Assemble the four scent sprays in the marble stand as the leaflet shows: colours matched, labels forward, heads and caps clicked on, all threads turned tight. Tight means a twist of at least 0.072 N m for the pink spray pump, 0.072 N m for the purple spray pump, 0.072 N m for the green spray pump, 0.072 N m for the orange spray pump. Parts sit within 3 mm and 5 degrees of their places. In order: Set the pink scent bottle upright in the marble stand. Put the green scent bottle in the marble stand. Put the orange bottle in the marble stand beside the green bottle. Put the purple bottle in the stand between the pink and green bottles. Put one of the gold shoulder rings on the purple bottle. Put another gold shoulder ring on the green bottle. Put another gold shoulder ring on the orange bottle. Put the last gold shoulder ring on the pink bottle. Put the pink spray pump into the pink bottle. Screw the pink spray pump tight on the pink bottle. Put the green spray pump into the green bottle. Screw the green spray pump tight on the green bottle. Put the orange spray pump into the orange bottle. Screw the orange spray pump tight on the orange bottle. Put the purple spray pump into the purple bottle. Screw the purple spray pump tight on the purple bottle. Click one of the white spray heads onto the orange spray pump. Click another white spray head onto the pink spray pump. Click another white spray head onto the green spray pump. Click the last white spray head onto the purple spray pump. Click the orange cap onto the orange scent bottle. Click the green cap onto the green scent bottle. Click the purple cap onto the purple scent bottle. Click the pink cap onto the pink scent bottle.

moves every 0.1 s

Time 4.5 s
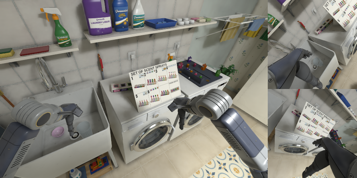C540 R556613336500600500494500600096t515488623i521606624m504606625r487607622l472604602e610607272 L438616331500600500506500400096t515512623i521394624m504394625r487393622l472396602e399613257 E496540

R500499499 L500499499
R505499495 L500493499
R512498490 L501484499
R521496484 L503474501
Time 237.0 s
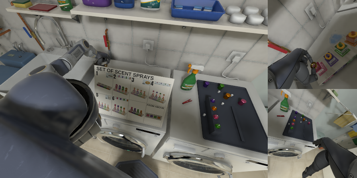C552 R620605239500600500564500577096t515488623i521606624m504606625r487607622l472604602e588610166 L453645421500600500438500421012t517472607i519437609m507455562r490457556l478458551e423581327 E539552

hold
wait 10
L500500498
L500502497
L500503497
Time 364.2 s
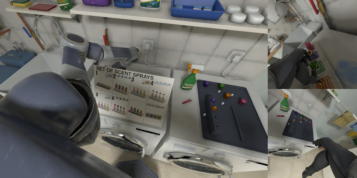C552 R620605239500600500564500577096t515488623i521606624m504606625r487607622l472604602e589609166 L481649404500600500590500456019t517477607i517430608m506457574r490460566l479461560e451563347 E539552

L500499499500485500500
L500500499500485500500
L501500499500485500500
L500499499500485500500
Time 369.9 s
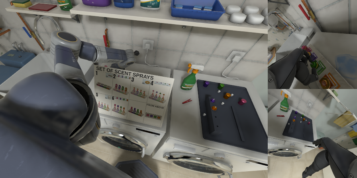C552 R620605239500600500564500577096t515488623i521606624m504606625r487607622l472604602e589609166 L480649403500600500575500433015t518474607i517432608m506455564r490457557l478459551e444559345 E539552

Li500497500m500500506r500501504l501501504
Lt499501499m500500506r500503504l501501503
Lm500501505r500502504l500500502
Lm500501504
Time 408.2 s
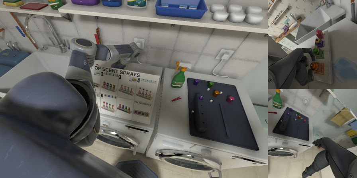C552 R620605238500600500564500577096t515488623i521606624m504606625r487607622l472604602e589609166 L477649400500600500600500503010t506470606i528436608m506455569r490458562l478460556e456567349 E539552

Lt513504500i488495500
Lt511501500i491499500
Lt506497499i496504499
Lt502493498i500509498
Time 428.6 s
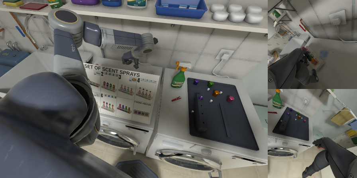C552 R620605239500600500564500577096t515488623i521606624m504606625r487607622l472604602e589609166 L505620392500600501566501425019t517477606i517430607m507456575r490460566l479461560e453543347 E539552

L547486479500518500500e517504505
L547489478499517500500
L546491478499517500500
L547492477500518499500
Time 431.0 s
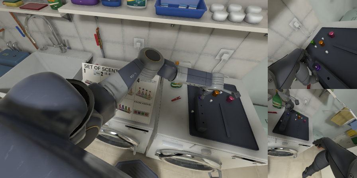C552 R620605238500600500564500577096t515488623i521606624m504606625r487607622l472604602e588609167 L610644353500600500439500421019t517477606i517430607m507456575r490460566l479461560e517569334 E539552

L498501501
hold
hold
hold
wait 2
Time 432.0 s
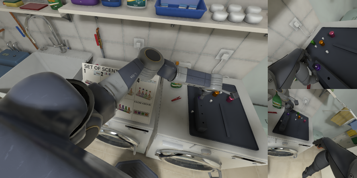C552 R620605238500600500564500577096t515488623i521606624m504606625r487607622l472604602e588609167 L610645353500600501439501421019t517477606i517430607m507456575r490460566l479461560e517569334 E539552

hold
hold
L498503500
L497508500
L498513500
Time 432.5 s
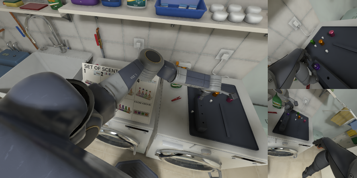C552 R620605238500600500564500577096t515488623i521606624m504606625r487607622l472604602e588609167 L609647353500600501439500421019t517477606i517430607m507456575r490460566l479461560e517570334 E539552

L498515501
L498514500
L499511500
L499508499
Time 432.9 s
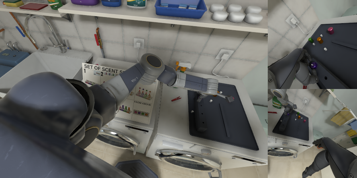C552 R620605238500600500564500577096t515488623i521606624m504606625r487607622l472604602e588609167 L609653353500600501439500421019t517477606i517430607m507456575r490460566l479461560e518574332 E539552

L498504499
L498501500
hold
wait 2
Lt500495500i500505500
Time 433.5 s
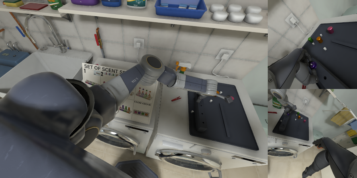C552 R620605238500600500564500577096t515488623i521606624m504606625r487607622l472604602e588609167 L609654353500600501439501421019t517477606i517430607m507456575r490460566l479461560e518575332 E539552

hold
hold
Li500505500
Lt500499500
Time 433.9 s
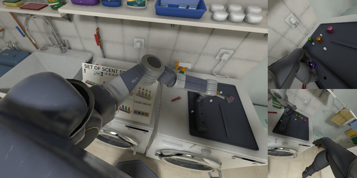C552 R620605238500600500564500577096t515488623i521606624m504606625r487607622l472604602e588609167 L609654353500600501439501421011t517472606i517435608m507456574r490460566l479461560e518575332 E539552

Lt500498500i500505500
Lt500497500i500505500
Lt500496500i500505500
Lt500499499i500501499m500500499
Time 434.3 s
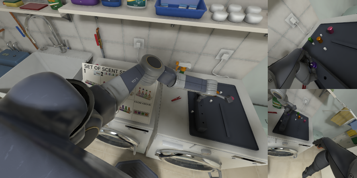C552 R620605238500600500564500577096t515488623i521606624m504606625r487607622l472604602e588609167 L609654353500600501439501421007t517470607i518439609m507456574r490460566l479461560e518575332 E539552

Lt501497498i501503498m500500497r500500498l500500498
Lt501495497i501505496r500500497
Lm500500497l501500497
Lt500494498i501507497m500500497r500500497
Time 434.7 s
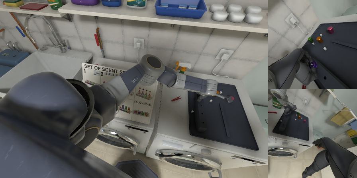C552 R620605238500600500564500577096t515488623i521606624m504606625r487607622l472604602e588609167 L609654353500600501439501421006t518469606i518439607m507456571r490460563l479461558e518575332 E539552

Lm500500497r500500497l501499497
L499497500m500500497
L499493500m500500497r500500497l500500498
L498486500m500500497l500500498
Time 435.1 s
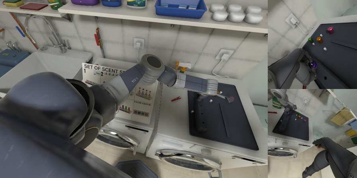C552 R620605238500600500564500577096t515488623i521606624m504606625r487607622l472604602e588609167 L609653353500600501439500421006t517469607i518439608m507456568r491460560l479460555e518574332 E539552

L498477500m500500497r500499497l500500498e499485505
L497468499
L496459500499499500500m500499498r499499498l500499498
L487455503499496500500
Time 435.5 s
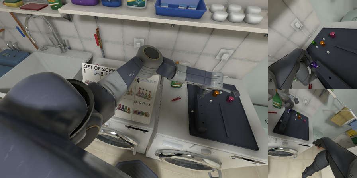C552 R620605238500600500564500577096t515488623i521606624m504606625r487607622l472604602e588609167 L609640353500600500439500421006t517468607i518439608m507456564r490459557l479460552e516566336 E539552

L474457506500493500500e480471516
L463463508500490500500m500499499r500499499l500499499
L456469510499487500500
L452473511499486500500
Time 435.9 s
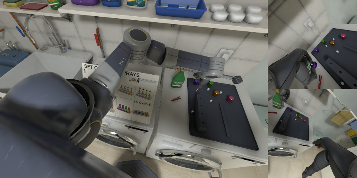C552 R620605238500600500564500577096t515488623i521606624m504606625r487607622l472604602e588609167 L595623357501600500451501413007t517468607i518439608m507455563r490458556l478458551e504555343 E539552

L450477512500486501500e466481512
L450480513500485501500e467481509
L449483514499485501500e466483507
L448486514499485500500e463487506
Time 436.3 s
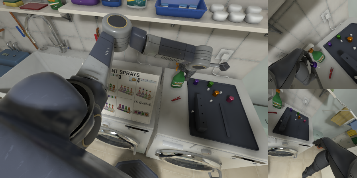C552 R620605238500600500564500577096t515488623i521606624m504606625r487607622l472604602e588609166 L574614363500600500471501404007t517468607i518439608m507455563r490458556l478458551e489547348 E539552

L448488515500485500500e464488504
L448490516500486501500e464490502
L447493516499486501500e464492500
L448495517499486500500e463493498
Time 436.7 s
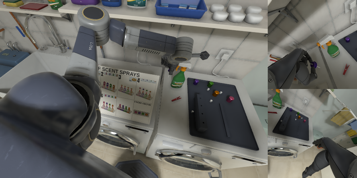C552 R620605238500600500564500577096t515488623i521606624m504606625r487607622l472604602e588609166 L551610370500600500493500400007t517468607i518439608m507455563r490458556l478458551e472542349 E539552

L448496518500486500500e462503498
L448497518500486501500e462509497
L448499518500487501500e463510495
L449500518500487500500e465516494
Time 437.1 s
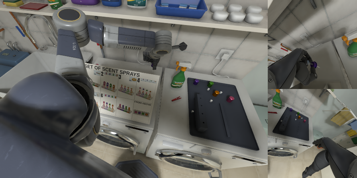C552 R620605239500600500564500577096t515488623i521606624m504606625r487607622l472604602e589609166 L529609378500600500514500401007t517468607i518439608m507455563r490458556l478458551e455544347 E539552

L449502518500486500500
L449503519500485500500
L450503520500485500500e472500488
L450504520500485500500
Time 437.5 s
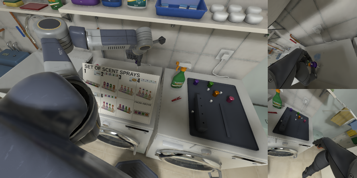C552 R620605239500600500564500577096t515488623i521606624m504606625r487607622l472604602e589609166 L507610387501600500535500406007t517468607i518439608m507455563r490458556l478458551e440548343 E539552

L451506520500485501500
L451507521500484501500e483504491
L451509522500484500500e485503491
L452510523500483500500e488505493
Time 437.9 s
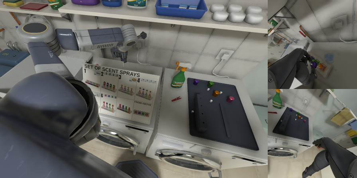C552 R620605239500600500564500577096t515488623i521606624m504606625r487607622l472604602e589609167 L486613397500600500556500417007t517468607i518439608m507455563r490458556l478458551e432549338 E539552

L453511523500483500500e491508495
L454513523501482501500e497509499
L454515523501482501500e500511501
L457516522501483500500e501513502
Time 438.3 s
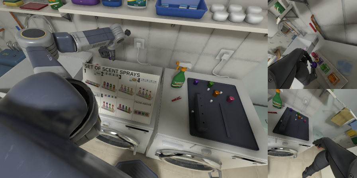C552 R620605239500600500564500577096t515488623i521606624m504606625r487607622l472604602e589609166 L466619408500600500576500435007t517468607i518439608m507455563r490458556l478458551e429553337 E539552

L461518520500485500500e504512503
L468518516500488500500
L477517511501491501500
L486514506501494501500
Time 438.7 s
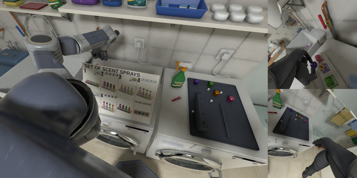C552 R620604239500600500564500577096t515488623i521606624m504606625r487607622l472604602e589609166 L451627416500600500587500451007t517468607i518439608m507455563r490458556l478458551e431559338 E539552

L494510502
L499506500
hold
hold
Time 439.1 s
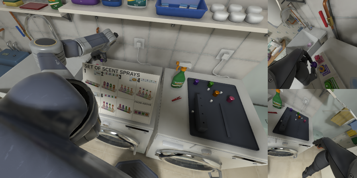C552 R620605239500600500564500577096t515488623i521606624m504606625r487607622l472604602e589609166 L450631417500600500588500453007t517468607i518439608m507455563r490458556l478458551e432561339 E539552

hold
L499499499500499500500
hold
L500499499e503488503
Le506481504
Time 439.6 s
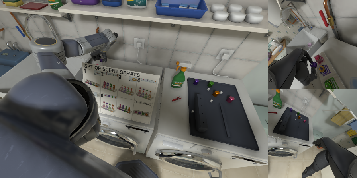C552 R620605239500600500564500577096t515488623i521606624m504606625r487607622l472604602e589609166 L450631417500600500589500454007t517468607i518439608m507455563r490458556l478458551e433559339 E539552

Le508477504
Le509479504
Le509481503
hold
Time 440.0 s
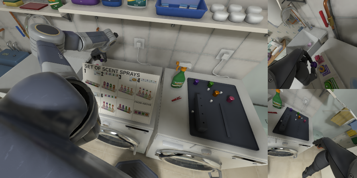C552 R620605239500600500564500577096t515488623i521606624m504606625r487607622l472604602e589609166 L450631417500600500589500454007t517468607i518439608m507455563r490458556l478458551e436550341 E539552

Le504493501
hold
hold
hold
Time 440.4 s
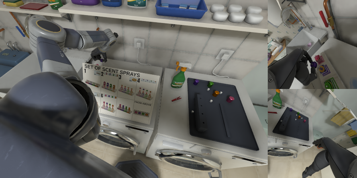C552 R620605239500600500564500577096t515488623i521606624m504606625r487607622l472604602e589609166 L450631417500600500589500454007t517468607i518439608m507455563r490458556l478458551e437549341 E539552

hold
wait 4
L501502498
L502506497
L501510497
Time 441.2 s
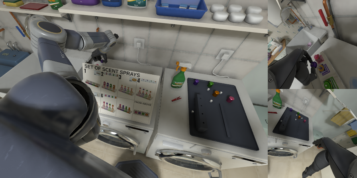C552 R620605239500600500564500577096t515488623i521606624m504606625r487607622l472604602e589609166 L450633416500600500589500454007t517468607i518439608m507455563r490458556l478458551e437550341 E539552

L500511498
L500513499
L500515499
L499516499
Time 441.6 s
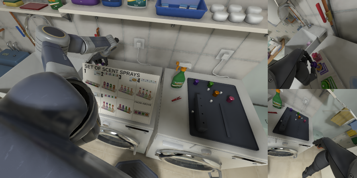C552 R620605239500600500564500577096t515488623i521606624m504606625r487607622l472604602e589609166 L450640416500600500589500454007t517468607i518439608m507455563r490458556l478458551e438553342 E539552

L499515498
L500513499
L500511499
L500509498
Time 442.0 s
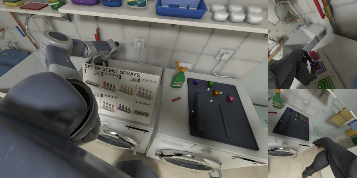C552 R620605239500600500564500577096t515488623i521606624m504606625r487607622l472604602e589609166 L450646416500600500589500454007t517468607i518439608m507455563r490458556l478458551e438558343 E539552

L499507498
L499505499
L500502499
L500501499
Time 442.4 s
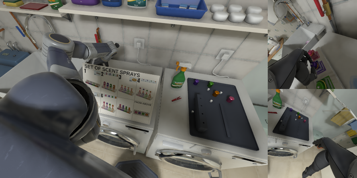C552 R620605239500600500564500577096t515488623i521606624m504606625r487607622l472604602e589609166 L450648416500600500589500454007t517468607i518439608m507455563r490458556l478458551e439560343 E539552

hold
hold
Lt501493498i501506498m500500501
Lt500499499i500499499m500500502r500500502l500500501
Lt500503500i500495500r500501502l500501502
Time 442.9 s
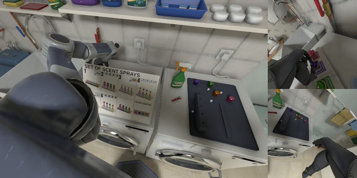C552 R620605239500600500564500577096t515488623i521606624m504606625r487607622l472604602e589609167 L450648416500600500589500454007t517468606i518438608m507455564r490458557l478458551e439560343 E539552

Lt501503500m500500503r500501503
L500499499l501501502
Lm500500502r500500502
Lt501500500m500500502r500500502l501500502
Lt501498500i500502500
